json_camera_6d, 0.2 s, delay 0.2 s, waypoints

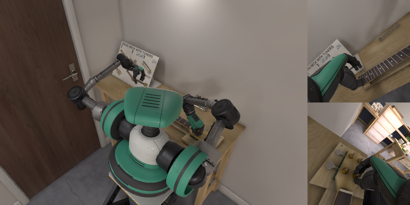R 258 180 1273, -1 75 66, 63 51 -58, 9, tips 14 34 124, 25 58 125, 6 57 126, -10 43 56, -22 42 51. L -100 -147 1410, -1 76 65, -68 47 -56, 33, tips 15 -23 124, 23 -71 125, 6 -71 125, -10 -40 66, -21 -39 60. Base. Camera 1890, 0 -76 -65
{"right": {"position": [0.258, 0.180, 1.273], "rotation": [0.774, -0.410, 0.482, 0.633, 0.512, -0.581], "gripper": 0.009, "thumb": [0.014, 0.034, 0.124], "index": [0.025, 0.058, 0.125], "middle": [0.006, 0.057, 0.126], "ring": [-0.010, 0.043, 0.056], "little": [-0.022, 0.042, 0.051]}, "left": {"position": [-0.100, -0.147, 1.410], "rotation": [0.730, 0.447, -0.517, -0.684, 0.470, -0.558], "gripper": 0.033, "thumb": [0.015, -0.023, 0.124], "index": [0.023, -0.071, 0.125], "middle": [0.006, -0.071, 0.125], "ring": [-0.010, -0.040, 0.066], "little": [-0.021, -0.039, 0.060]}, "base": [0.000, 0.000, 0.000]}

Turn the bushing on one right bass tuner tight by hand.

{"right": {"position": [0.257, 0.178, 1.272], "rotation": [0.763, -0.416, 0.494, 0.646, 0.509, -0.569], "gripper": 0.000, "thumb": [0.016, 0.036, 0.123], "index": [0.024, 0.056, 0.124], "middle": [0.006, 0.055, 0.125], "ring": [-0.010, 0.043, 0.056], "little": [-0.022, 0.042, 0.051]}, "left": {"position": [-0.099, -0.148, 1.411], "rotation": [0.723, 0.451, -0.523, -0.690, 0.465, -0.554], "gripper": 0.034, "thumb": [0.015, -0.021, 0.125], "index": [0.024, -0.071, 0.125], "middle": [0.006, -0.071, 0.125], "ring": [-0.010, -0.040, 0.066], "little": [-0.021, -0.039, 0.060]}, "base": [0.000, 0.001, 0.000]}
